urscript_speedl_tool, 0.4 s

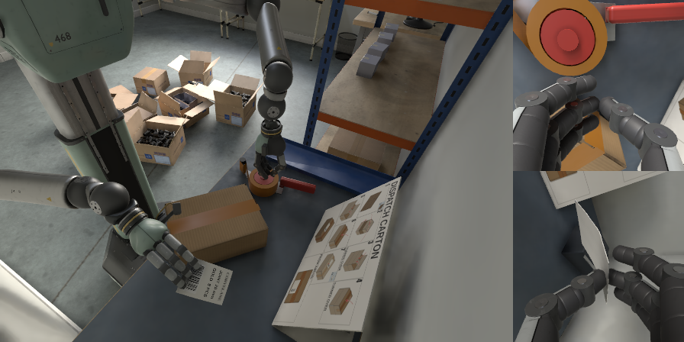R -132 579 247, 75 42 -51, 24 -89 -38, 0, tips 0 0 141, 23 23 146, 0 13 144, -23 23 147. L 67 630 610, 5 99 -10, 90 -9 -42, 0, tips 0 10 145, 23 -11 146, 0 -6 147, -23 -5 147. Base. Camera 776, 3 72 70, 100 -4 0

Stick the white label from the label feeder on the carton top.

speedl(in_tool([0.075, -0.019, -0.065, 0.09, 0.16, 0.04]), a=5) # right
rq_move(255) # right
set_thumb([0.000, 0.000, 0.000]) # right
set_index([0.000, 0.000, 0.000]) # right
set_middle([0.000, 0.000, 0.000]) # right
set_ring([0.000, 0.000, 0.000]) # right
speedl(in_tool([-0.049, -0.023, -0.020, 0.10, -0.08, 0.92]), a=5) # left
rq_move(255) # left
set_thumb([0.000, -0.003, 0.000]) # left
set_index([0.000, 0.014, 0.001]) # left
set_middle([0.000, 0.000, 0.000]) # left
set_ring([0.000, 0.000, 0.000]) # left
set_base([0.000, 0.000, 0.000])
